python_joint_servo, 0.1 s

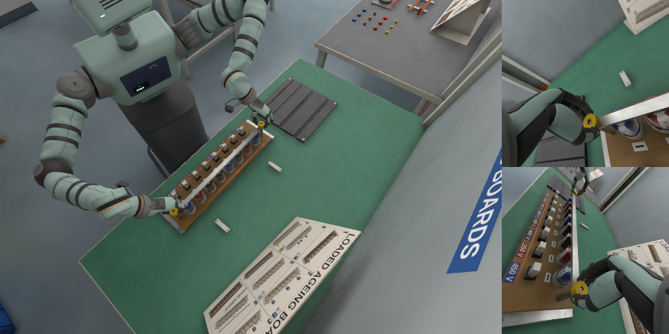R joints 81 58 -41 77 124 -90 -7, 642 -200 104, -1 -2 -100, 40 91 -2, 20, tips 12 23 104, 21 55 106, 5 57 105. L joints 138 70 -122 119 97 -85 139, 554 239 104, 0 -1 -100, -81 -59 1, 21, tips 13 -22 104, 20 -55 105, 5 -55 105. Torso joints 121. Base. Camera 989 -126 832, -38 26 -89, 62 78 -3
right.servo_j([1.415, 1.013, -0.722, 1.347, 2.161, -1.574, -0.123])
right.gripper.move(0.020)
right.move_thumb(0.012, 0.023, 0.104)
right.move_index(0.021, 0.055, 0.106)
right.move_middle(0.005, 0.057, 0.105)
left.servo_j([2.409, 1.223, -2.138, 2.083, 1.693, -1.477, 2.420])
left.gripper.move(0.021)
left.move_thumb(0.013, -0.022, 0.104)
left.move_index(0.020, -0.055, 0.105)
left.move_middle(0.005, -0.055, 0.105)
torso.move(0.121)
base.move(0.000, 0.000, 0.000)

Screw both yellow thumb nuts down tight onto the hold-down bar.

right.servo_j([1.395, 1.121, -0.792, 1.601, 1.803, -1.369, 0.483])
right.gripper.move(0.006)
right.move_thumb(0.014, 0.036, 0.101)
right.move_index(0.019, 0.046, 0.103)
right.move_middle(0.005, 0.050, 0.103)
left.servo_j([2.308, 1.427, -2.031, 2.144, 1.476, -1.178, 1.796])
left.gripper.move(0.006)
left.move_thumb(0.014, -0.036, 0.100)
left.move_index(0.019, -0.047, 0.103)
left.move_middle(0.005, -0.050, 0.103)
